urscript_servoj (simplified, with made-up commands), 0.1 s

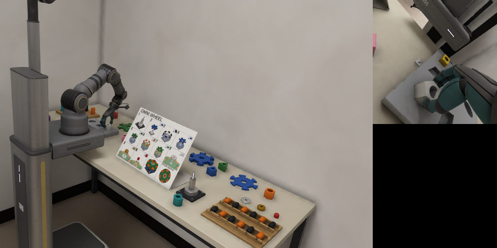R joints -14 58 17 75 0 82 -155, 399 189 855, 0 0 -100, -100 -4 0, 32, tips 12 17 104, 18 62 105, 3 62 105. Torso joints 589. Base. Camera -751 -1377 1597, 73 59 -33, 66 -74 13
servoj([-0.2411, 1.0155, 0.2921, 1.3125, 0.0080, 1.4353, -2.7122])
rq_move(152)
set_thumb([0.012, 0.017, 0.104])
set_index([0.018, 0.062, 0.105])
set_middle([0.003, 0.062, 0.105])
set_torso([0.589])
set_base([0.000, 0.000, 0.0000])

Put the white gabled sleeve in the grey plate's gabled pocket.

servoj([-0.2421, 1.0383, 0.2892, 1.3021, 0.0030, 1.4239, -2.7161])
rq_move(198)
set_thumb([0.013, 0.039, 0.098])
set_index([0.017, 0.049, 0.102])
set_middle([0.004, 0.054, 0.104])
